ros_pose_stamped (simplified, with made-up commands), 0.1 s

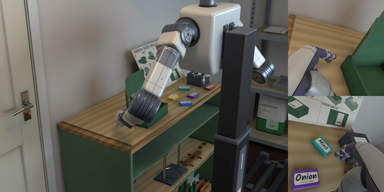R 294 -465 117, 9 3 -100, 78 -62 5, 92, tips 15 -7 124, 24 100 125, 6 100 125, -10 40 66, -21 39 59. L 353 157 87, 3 -85 -53, -100 -7 5, 96, tips 15 12 123, 23 -106 124, 6 -107 125, -10 -40 66, -22 -39 60. Base. Camera -677 1542 903, 53 -76 -38, -82 -57 0
right_pose: {position: {x: 0.2940, y: -0.4647, z: 0.1175}, orientation: {x: 0.898, y: 0.437, z: 0.044, w: 0.007}}
right_gripper: {position: 0.0919}
right_thumb: {thumb_x: 0.0147, thumb_y: -0.0067, thumb_z: 0.1245}
right_index: {index_x: 0.0238, index_y: 0.1003, index_z: 0.1255}
right_middle: {middle_x: 0.0064, middle_y: 0.1002, middle_z: 0.1253}
right_ring: {ring_x: -0.0100, ring_y: 0.0402, ring_z: 0.0665}
right_little: {little_x: -0.0214, little_y: 0.0391, little_z: 0.0594}
left_pose: {position: {x: 0.3528, y: 0.1571, z: 0.0867}, orientation: {x: 0.647, y: -0.587, z: 0.340, w: 0.348}}
left_gripper: {position: 0.0960}
left_thumb: {thumb_x: 0.0155, thumb_y: 0.0125, thumb_z: 0.1229}
left_index: {index_x: 0.0235, index_y: -0.1058, index_z: 0.1243}
left_middle: {middle_x: 0.0062, middle_y: -0.1068, middle_z: 0.1249}
left_ring: {ring_x: -0.0100, ring_y: -0.0401, ring_z: 0.0660}
left_little: {little_x: -0.0218, little_y: -0.0386, little_z: 0.0597}
base: {forward: 0.0000, left: 0.0000, turn_left: 0.000}

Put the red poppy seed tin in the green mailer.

right_pose: {position: {x: 0.2906, y: -0.4897, z: 0.1148}, orientation: {x: 0.933, y: 0.357, z: 0.051, w: 0.007}}
right_gripper: {position: 0.0915}
right_thumb: {thumb_x: 0.0148, thumb_y: -0.0072, thumb_z: 0.1245}
right_index: {index_x: 0.0237, index_y: 0.0995, index_z: 0.1254}
right_middle: {middle_x: 0.0061, middle_y: 0.1004, middle_z: 0.1247}
right_ring: {ring_x: -0.0100, ring_y: 0.0404, ring_z: 0.0664}
right_little: {little_x: -0.0209, little_y: 0.0391, little_z: 0.0588}
left_pose: {position: {x: 0.3531, y: 0.1571, z: 0.0865}, orientation: {x: 0.647, y: -0.587, z: 0.340, w: 0.348}}
left_thumb: {thumb_x: 0.0154, thumb_y: 0.0128, thumb_z: 0.1229}
left_index: {index_x: 0.0237, index_y: -0.1058, index_z: 0.1240}
left_middle: {middle_x: 0.0063, middle_y: -0.1066, middle_z: 0.1250}
left_ring: {ring_x: -0.0103, ring_y: -0.0397, ring_z: 0.0668}
left_little: {little_x: -0.0216, little_y: -0.0386, little_z: 0.0596}
base: {forward: 0.0000, left: 0.0001, turn_left: 0.000}
